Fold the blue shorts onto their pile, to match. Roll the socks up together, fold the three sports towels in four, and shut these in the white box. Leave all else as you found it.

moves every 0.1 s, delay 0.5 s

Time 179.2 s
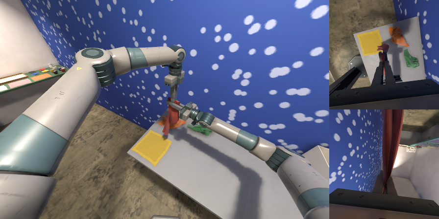C540 R505608399421495562438499421007e620611299 L514603392500600501561499579009e444533342 E503540

R498499498 L499498498
L498489498
L498479498e504490497
L496470498e504485496
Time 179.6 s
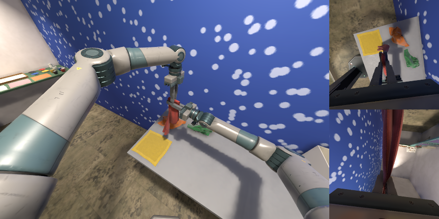C540 R505608400422495562438499421007e620611299 L514603392500600500561499579026e444533342 E503540

L496468497500500500511e503484495
L493475496501500499500
L491485495503500498510
L487493492505500495500
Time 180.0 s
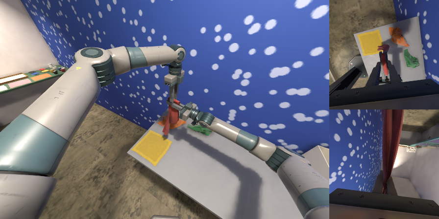C540 R505608399422495562438499421007e620611299 L513599392500600500561500579026e444531341 E503540

L484495489508500493511
L481495487511500491500
L480495484513500490511
L479495482515500488500
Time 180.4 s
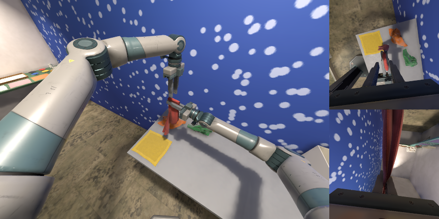C540 R505608399421495562438499421007e620611299 L512591392501600502561498579047e441526340 E503540

L479495482515500487510
L480495482516500487500e441502482
L482496483516500487511e446504481
L484496484515500488500
